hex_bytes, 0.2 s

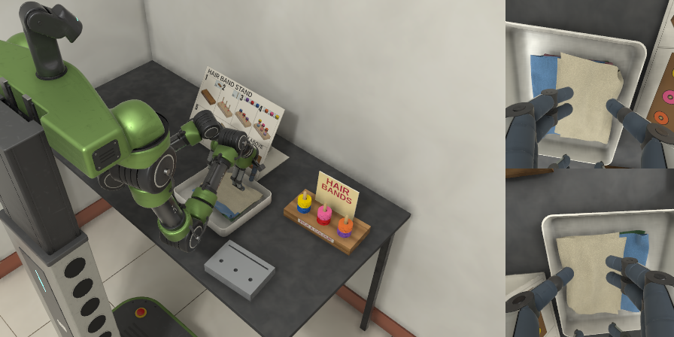R -30 1329 1336, -4 100 -5, -67 -6 -74, 40, tips 0 -29 146, 12 28 147, -12 28 147. L -119 1330 1420, -4 100 -5, 67 7 74, 41, tips 0 30 145, 12 -29 147, -12 -29 146. Base. Camera 2214, 0 69 73, 100 0 0

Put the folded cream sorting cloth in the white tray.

8028B47C184C8027FFA608007F480080080D80180080C8007F373F7B77AD7FE7FCA428008168008007F2800800800800800800800
